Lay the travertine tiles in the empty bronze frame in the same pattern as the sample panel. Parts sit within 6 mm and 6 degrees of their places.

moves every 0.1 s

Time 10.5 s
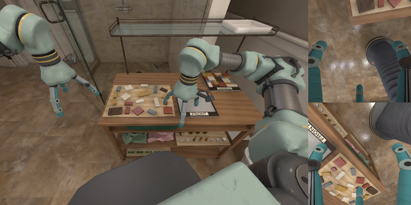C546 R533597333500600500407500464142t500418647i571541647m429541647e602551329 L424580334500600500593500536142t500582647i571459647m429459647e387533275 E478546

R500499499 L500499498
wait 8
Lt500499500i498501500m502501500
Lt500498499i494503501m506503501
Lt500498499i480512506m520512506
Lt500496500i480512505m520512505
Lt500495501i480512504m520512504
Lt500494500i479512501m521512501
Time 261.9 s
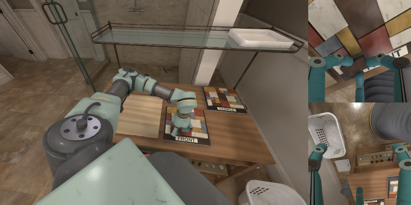C546 R610598238500600500433500574142t500418647i571541647m429541647e631552172 L537646335501600500599499485031t500523632i521489633m479489632e472577361 E547546

L499509499
L500506501
L501503502
L500502502
L499503501
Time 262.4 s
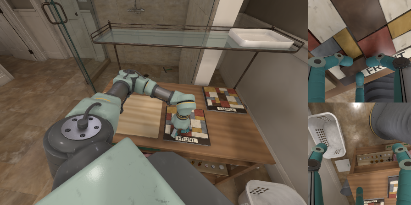C546 R610598238500600500433500574142t500418647i571541647m429541647e631552172 L537649335501600500599499484031t500523632i521489633m479489632e472579360 E547546

L499503499
L499502497
hold
hold
hold
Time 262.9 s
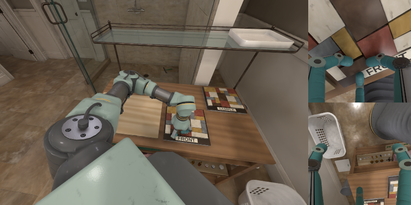C546 R610598238500600500433500574142t500418647i571541647m429541647e631552172 L537650335501600500599499484031t500523632i521489633m479489632e472580360 E547546

Li492501496
hold
Li494501497m505501498
Lt500500499i498501499m502500499
Lt500501500i501500500m499500500
Lt500503500i502499500m498499500
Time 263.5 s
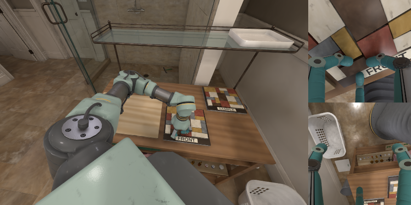C546 R610598238500600500433500574142t500418647i571541647m429541647e631552172 L537650335501600500599499484032t500524632i521489633m479489633e472580360 E547546

Lt500504501i503498500m497498500
hold
Lt500502500
hold
Li500499500
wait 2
L499492500t500506502i507496503m493496503
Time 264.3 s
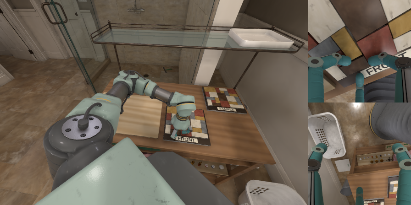C546 R610598238500600500433500574142t500418647i571541647m429541647e631552172 L537650335501600500599499484039t500528632i524486633m476487633e472580360 E547546

L499484500t500509508i514492513m486491513
L502477500t500523514i516490512m484490512
L507475499t500524511i520488509m480488509
L516474499i514492503
L523474499
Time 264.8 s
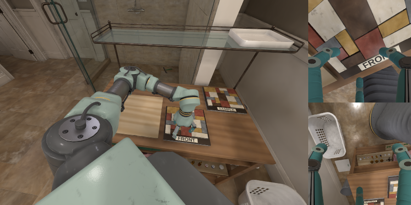C546 R610598238500600500433500574142t500418647i571541647m429541647e631552172 L540641335501600500599499484095t500555647i548472647m452472647e474576361 E547546

L526474499500500501500
L525470499t500502500
L519448499
L512427500t500501500
L505436499
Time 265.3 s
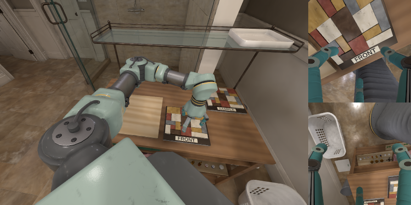C546 R610598238500600500433500574142t500418647i571541647m429541647e631552172 L549621335500600500599500484099t500558647i550471647m450471647e484565362 E547546

L500463499
hold
L499498500
hold
hold
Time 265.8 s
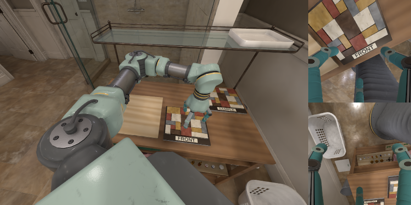C546 R610598238500600500433500574142t500418647i571541647m429541647e631552172 L549616335500600500599500484099t500558647i550471647m450471647e485560362 E547546

hold
hold
hold
hold
hold
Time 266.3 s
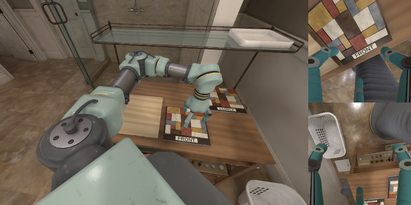C546 R610598238500600500433500574142t500418647i571541647m429541647e631552172 L549616335500600500599500484099t500558647i550471647m450471647e485560362 E547546

hold
hold
hold
hold
hold
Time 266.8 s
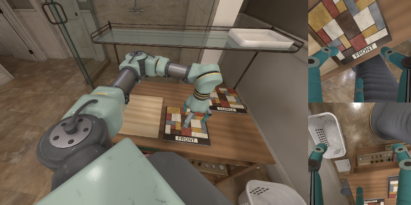C546 R610598238500600500433500574142t500418647i571541647m429541647e631552172 L549616335500600500599500484099t500558647i550471647m450471647e485560362 E547546

done
